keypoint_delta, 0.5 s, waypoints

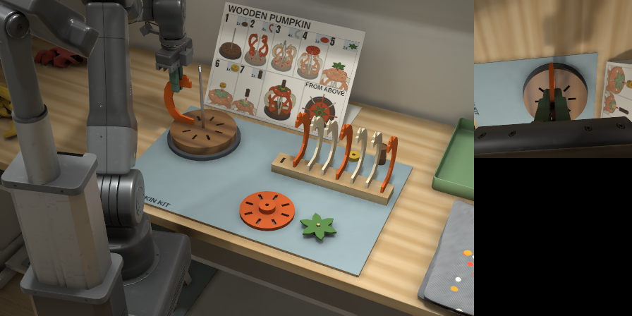R -176 980 1584, 0 100 0, 46 0 89, 5. Camera 1137, -1 61 79, 100 2 0

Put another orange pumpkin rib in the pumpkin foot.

R500497500493500483511500517
